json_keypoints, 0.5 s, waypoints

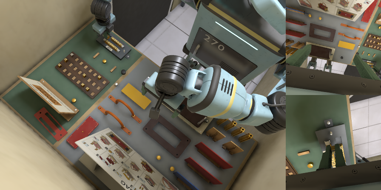R 212 -527 66, -8 1 -100, -100 2 8, 10. L 458 -60 399, 0 0 -100, 0 -100 0, 110. Base. Camera 728 6 1115, -33 -16 -93, -62 78 9
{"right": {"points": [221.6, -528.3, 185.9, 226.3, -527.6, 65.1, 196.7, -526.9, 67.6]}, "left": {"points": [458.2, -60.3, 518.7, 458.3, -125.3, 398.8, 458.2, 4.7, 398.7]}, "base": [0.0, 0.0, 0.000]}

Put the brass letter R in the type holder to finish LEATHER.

{"right": {"points": [203.1, -528.9, 169.7, 201.1, -528.2, 49.3, 181.2, -527.8, 51.3]}, "left": {"points": [458.9, -60.3, 518.7, 459.0, -125.4, 398.7, 458.8, 4.6, 398.7]}, "base": [-0.3, -0.2, 0.000]}
